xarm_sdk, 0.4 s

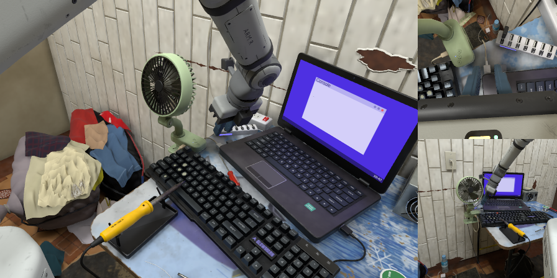R 454 577 70, -18 39 -90, 91 41 0, 23. Camera 315 -42 480, 13 81 -58, 99 -13 5
arm.set_servo_cartesian([453.7, 576.8, 69.9, -179.9, -25.3, 114.2])
arm.set_gripper_position(180)

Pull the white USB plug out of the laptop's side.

arm.set_servo_cartesian([451.1, 579.6, 54.7, -179.8, -25.3, 114.7])
